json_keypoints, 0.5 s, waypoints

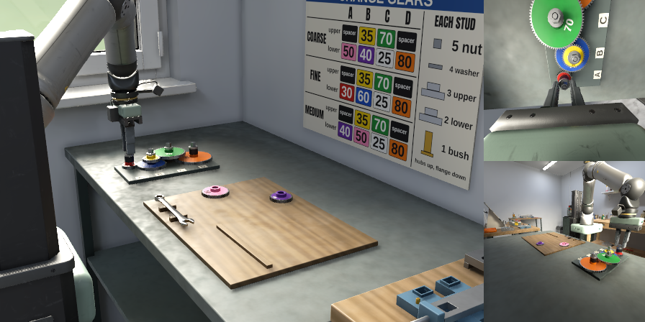R 526 -368 68, 0 0 -100, -100 -1 0, 21. Base. Camera -875 54 506, 84 -45 -32, -48 -88 -1
{"arm": {"points": [526.3, -367.6, 188.5, 546.3, -367.6, 68.4, 505.2, -367.8, 68.6]}, "base": [0.0, 0.0, 0.000]}

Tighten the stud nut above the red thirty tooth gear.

{"arm": {"points": [526.6, -367.0, 188.7, 546.4, -364.2, 68.6, 505.8, -370.0, 68.8]}}
